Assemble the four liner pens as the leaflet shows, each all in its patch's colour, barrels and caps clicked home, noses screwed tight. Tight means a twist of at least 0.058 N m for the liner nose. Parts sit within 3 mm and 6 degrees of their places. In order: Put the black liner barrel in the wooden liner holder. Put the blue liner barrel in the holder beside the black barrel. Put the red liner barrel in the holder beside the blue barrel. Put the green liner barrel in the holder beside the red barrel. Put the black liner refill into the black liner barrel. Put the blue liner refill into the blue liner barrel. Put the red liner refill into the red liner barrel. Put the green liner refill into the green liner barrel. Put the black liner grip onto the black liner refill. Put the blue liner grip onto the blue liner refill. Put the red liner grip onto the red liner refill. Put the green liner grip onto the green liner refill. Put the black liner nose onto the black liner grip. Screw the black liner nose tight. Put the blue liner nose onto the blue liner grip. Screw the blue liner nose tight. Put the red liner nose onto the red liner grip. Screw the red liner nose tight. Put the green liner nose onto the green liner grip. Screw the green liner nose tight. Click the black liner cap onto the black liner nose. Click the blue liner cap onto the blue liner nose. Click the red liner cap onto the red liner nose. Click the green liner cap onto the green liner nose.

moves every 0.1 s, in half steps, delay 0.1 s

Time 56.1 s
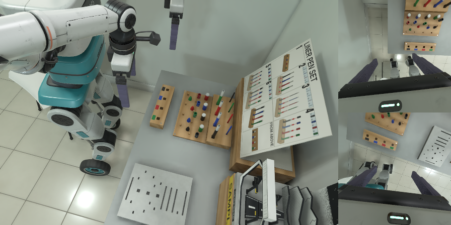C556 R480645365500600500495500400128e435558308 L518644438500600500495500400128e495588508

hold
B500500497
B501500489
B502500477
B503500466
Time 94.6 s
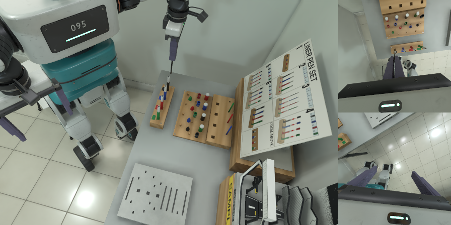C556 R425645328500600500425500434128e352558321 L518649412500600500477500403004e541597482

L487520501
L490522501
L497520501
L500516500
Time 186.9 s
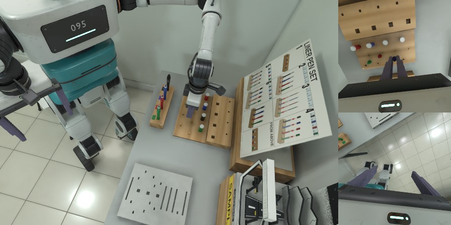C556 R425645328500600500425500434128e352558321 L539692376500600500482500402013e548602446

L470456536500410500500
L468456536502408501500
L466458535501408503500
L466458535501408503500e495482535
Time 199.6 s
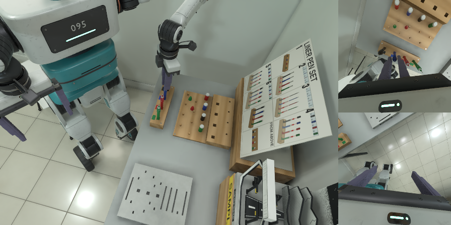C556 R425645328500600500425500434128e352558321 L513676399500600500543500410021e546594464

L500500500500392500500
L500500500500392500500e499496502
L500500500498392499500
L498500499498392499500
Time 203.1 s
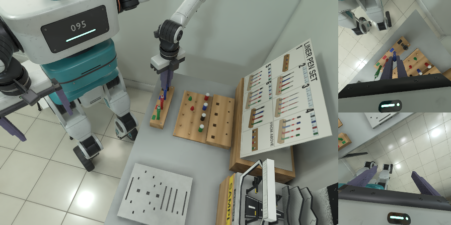C556 R424645328500600500425500434128e352558321 L512677399500600500584500555014e545593464

L502500501500608500500
L500500500500608500500
L500500500500608500500e500502500
L500500500500608500500
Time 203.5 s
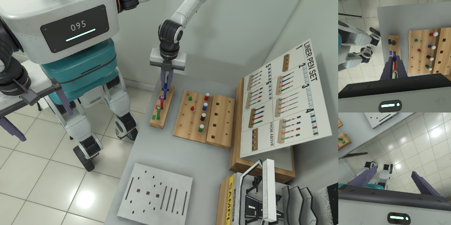C556 R424645328500600500425500434128e352558321 L512677399500600500597500475014e546594464

L500500500500608500500
L500500500500608500500e502502501
L500500500500610500500
L500500500500610500500e500500500
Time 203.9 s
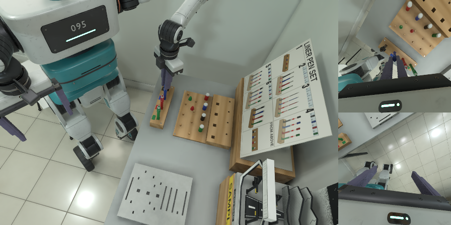C556 R425645328500600500425500434128e352558321 L512677399500600500547500411014e546594464

L500500500500608500500
L500500500500608500500
L500500500500608500500e500498500
L500500500500608500500
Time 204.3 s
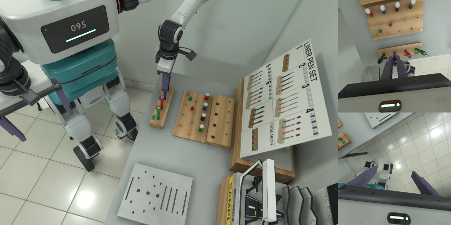C556 R424645328500600500425500434128e352559321 L512677399500600500465500406014e546595464

L500500500500608500500
L500500500500608500500e500500500
L500500500500608500500
L500500500500600500510
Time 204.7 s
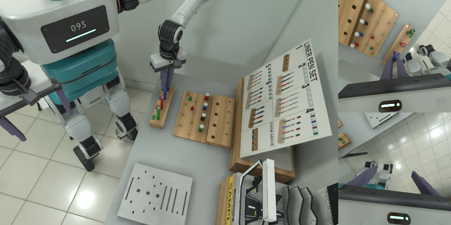C556 R425645328500600500425500434128e352558321 L513677399500600500407500463014e546595465

L500500500500562500507
hold
L500500500500502500500
L500500500500492500500
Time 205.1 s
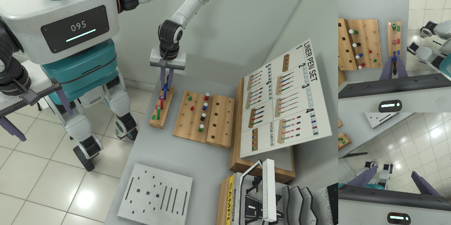C556 R425645328500600500425500434128e352558321 L513677399500600500401500511023e546596465

L500500500500456500500
L500500500500418500500e500496500
L500500500500402500500
L500500500500400500500e498492499
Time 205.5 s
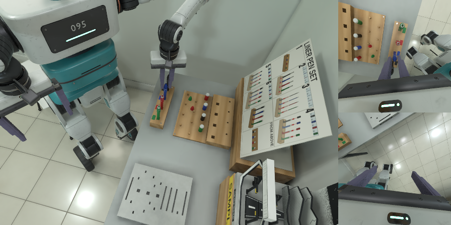C556 R425645328500600500425500434128e352558321 L513677399500600500403500478021e546596465

L500500500500400500500
L500500500500400500500
L500500500500400500500
L500500500500400500500e500494500
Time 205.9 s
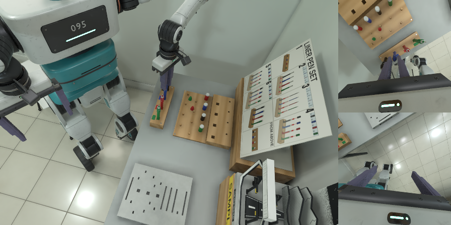C556 R424645328500600500425500434128e352558321 L512677399500600500446500416021e546595464

L500500500500400500500
L500500500500398500500
L500500500500398500500e499494502
L500500500500400500500
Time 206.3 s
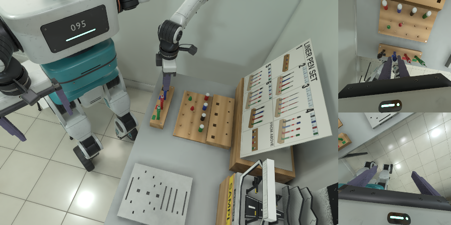C556 R424645328500600500425500434128e352558321 L512677399500600500520500402021e546595464

L500500500498400499500
L500500500498400499500
L500500500500400500500e500494500
L500500500500400500500
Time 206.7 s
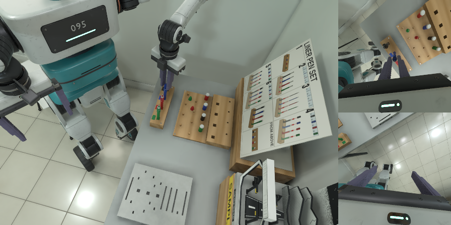C556 R424645328500600500425500434128e352558321 L513677399500600500583500444021e546594464

L501500498500398500500
L500500500500398500500e501498503
L500500500500400500500
L500500500500400500500e498492499
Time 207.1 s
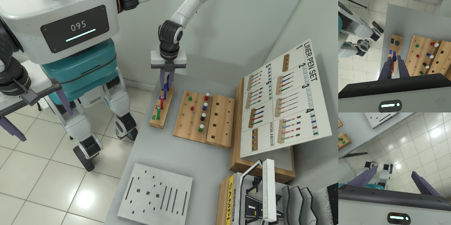C556 R425645328500600500425500434128e352558321 L513677399500600500598500519021e545593464

L500500500500400500500
L500500500500400500500
L500500500500400500500e498494499
L500500500500400500500
